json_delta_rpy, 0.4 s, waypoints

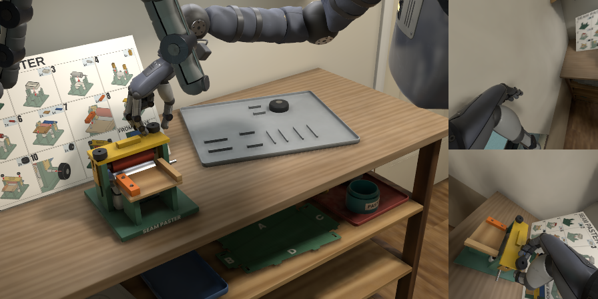R 559 -200 149, -1 -1 -100, 86 51 -1, 29, tips 15 25 124, 24 69 126, 6 68 125, -10 40 62, -22 40 55. L 396 464 515, 0 0 -100, -100 0 0, 96, tips 15 12 123, 21 -106 124, 4 -106 125, -13 -107 122, -28 -104 102. Base. Camera 282 738 619, 12 -87 -48, -99 -12 -4

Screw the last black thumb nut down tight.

{"right": {"position": {"x": 1.9, "y": -0.4, "z": 1.1}, "rotation": {"roll": 0.4, "pitch": -0.2, "yaw": 45.9}, "thumb": {"thumb_x": 0.1, "thumb_y": -0.6, "thumb_z": 0.0}, "index": {"index_x": -0.3, "index_y": -0.2, "index_z": 0.0}, "middle": {"middle_x": 0.0, "middle_y": -0.4, "middle_z": -0.1}, "ring": {"ring_x": 0.0, "ring_y": -0.2, "ring_z": 3.5}, "little": {"little_x": 0.8, "little_y": -0.8, "little_z": 3.1}}, "left": {"position": {"x": 1.1, "y": 0.1, "z": 0.0}}, "base": {"forward": -0.2, "left": -0.1, "turn_left": 0.0}}
